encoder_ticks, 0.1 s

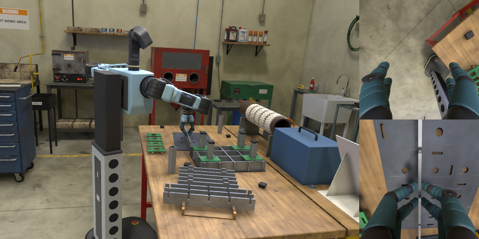R joints 71 19 -90 92 69 -85 103, 442 -19 55, 3 -2 -100, 87 -48 4, 0, tips 19 -6 130, 19 8 130, -19 8 130, -19 -6 130. L joints 82 118 -75 120 -83 95 -64, 273 509 232, 0 0 -100, 41 -91 0, 112, tips 19 66 131, 19 -66 131, -19 -66 131, -19 66 131. Torso joints 774. Base. Camera -640 -1457 619, 56 79 -25, 82 -56 6
2851,2265,1028,3098,2834,1077,3223,0,19,-6,130,19,8,130,-19,8,130,-19,-6,130,2978,3394,1195,3409,1106,3126,1320,112,19,66,131,19,-66,131,-19,-66,131,-19,66,131,774,0,0,2048

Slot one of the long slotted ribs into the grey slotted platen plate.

2850,2265,1029,3093,2835,1079,3218,0,19,20,112,19,-29,101,-19,-29,101,-19,28,103,2979,3396,1195,3410,1106,3126,1320,112,19,66,131,19,-66,131,-19,-66,131,-19,66,131,774,0,0,2048
